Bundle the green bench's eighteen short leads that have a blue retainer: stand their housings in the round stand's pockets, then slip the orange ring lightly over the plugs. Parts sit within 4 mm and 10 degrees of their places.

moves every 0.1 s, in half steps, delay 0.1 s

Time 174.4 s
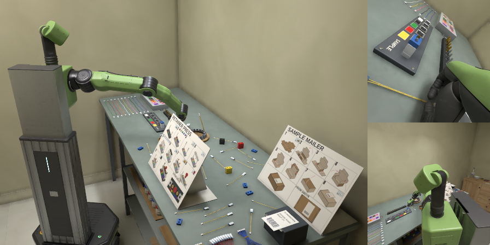C524 R491730728506600506474496596000t517535606i519556607m507543574r490540566e455635671

Rt500503500i500497500
Rt500503500
Rt500504500
Rt500499500i500500501
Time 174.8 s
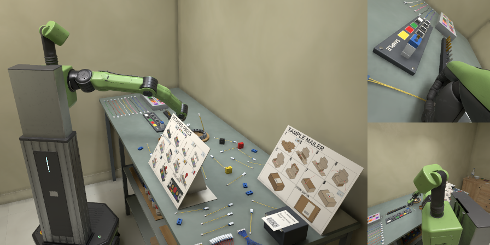C524 R491730728506600506474496596000t517538606i519552607m507543574r490540566e455635671

Rt500500499i500499499m500500499r500500499
Rm500500498r500500498
Rt500501499m500500497r500500497
R498500499i500499500
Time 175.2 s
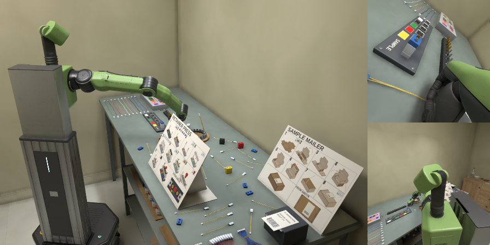C524 R491730728506600506474496596000t517538606i519552607m507543574r490540566e455635671

R498492499500496503500r500501498
R500486500500494503500
R502480501499492504500i500499500m500500499
R500474500499490504500
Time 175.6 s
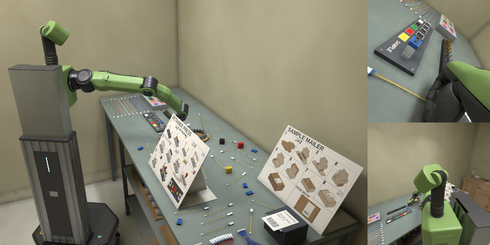C524 R491729728504600506472496596000t517538606i519552607m507543571r490541562e455634671

R500464500500486507500
R500452500502482511500
R502434501502478517500
R504420505504478515500
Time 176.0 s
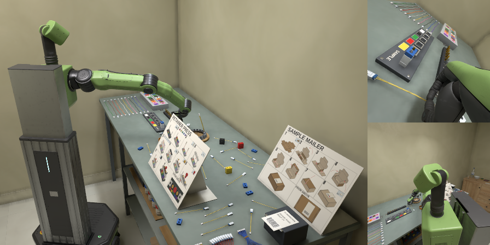C524 R491721728498600506463494593000t517538606i519552607m507543570r490541562e456631674

R514414525505486506500
R525416546511496496500
R542430571516508482500
R555444586517518470500
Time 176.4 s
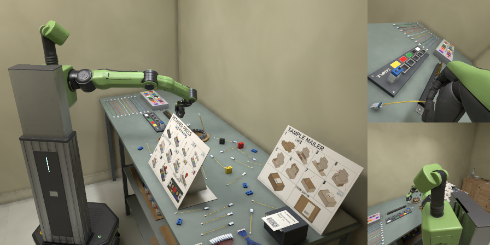C524 R494704733493599510454487588000t517538606i519552607m507543570r490541562e456627679

R563446590519524464500
R567440588520528463500
R569434582523530462500
R568428573524532461500
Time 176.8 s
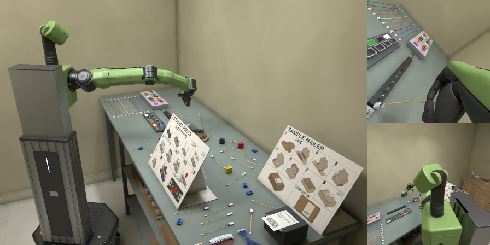C524 R506693750515597521463485592000t517538606i519552607m507543570r490541562e456622683

R570426560523534460500
R568426549521534458500
R564430535520536457500
R558438519518538459500
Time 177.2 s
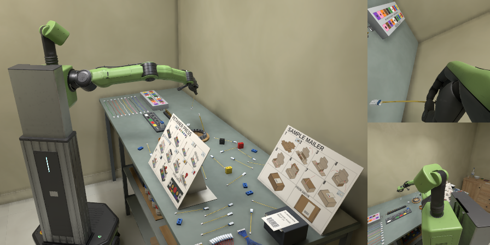C524 R524675766550581529482478596000t517539606i519552607m507543570r490541562e455617683

R553450500513538460500
R545464484507540460500
R534486468499542462500
R522506451492544464500
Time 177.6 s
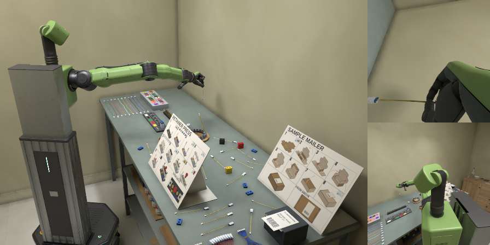C524 R537663766578560517501471596000t517539606i519552607m507543570r490541562e455617681

R506528435484544468500
R493544422478544473500
R475558414474544481500
R460564410472544487500
